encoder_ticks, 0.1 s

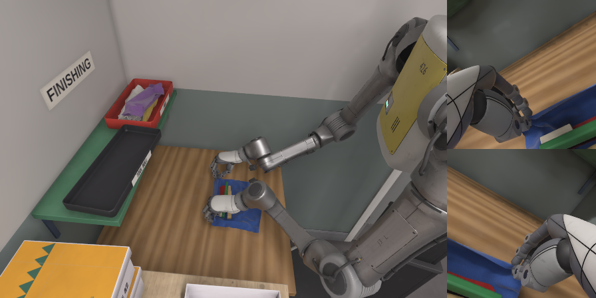R joints 11 13 -42 76 -23 -32 60, 605 -78 48, 24 15 -96, 96 13 26, 0, tips 18 47 132, 25 60 134, 7 60 134, -12 57 132. L joints 8 14 -50 80 -40 -58 91, 556 115 47, 27 1 -96, -92 -31 -26, 0, tips 18 -46 133, 26 -60 135, 6 -58 135, -12 -54 132. Torso joints 938. Base. Camera 363 647 885, 22 -71 -66, -94 -33 4
2170,2196,1565,2910,1787,1685,2729,0,18,47,132,25,60,134,7,60,134,-12,57,132,2134,2204,1480,2954,1592,1383,3089,0,18,-46,133,26,-60,135,6,-58,135,-12,-54,132,938,0,0,2048

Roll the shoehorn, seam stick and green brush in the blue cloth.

2152,2195,1577,2921,1753,1700,2747,0,18,61,126,23,50,130,6,56,133,-12,58,132,2124,2211,1474,2962,1559,1387,3107,0,19,-63,126,23,-49,131,6,-53,133,-12,-54,132,938,0,0,2048
